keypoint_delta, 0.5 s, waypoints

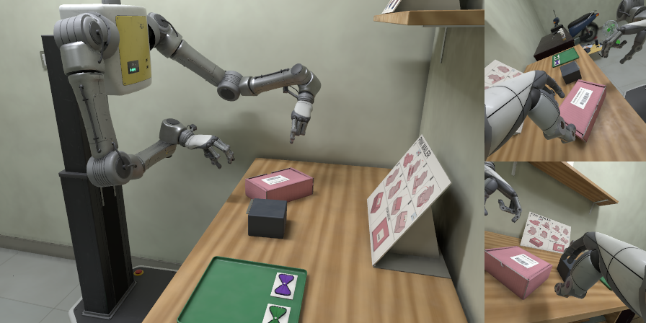R -69 478 1291, 61 79 -10, 60 -54 -60, 53, tips 13 16 134, 26 85 135, 7 86 135, -11 43 71. L 186 429 1415, -25 97 -3, 10 5 99, 42, tips 12 -11 130, 16 -91 132, 7 -47 80, -11 -43 71. Base. Camera 1430, 0 35 94, 100 1 0

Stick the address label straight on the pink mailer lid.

R500500500503498497497503503t500500500i500500500m500500500r500500500 L501501497499499497500500506t500499499i500502499m500500500r500500500 B500500500
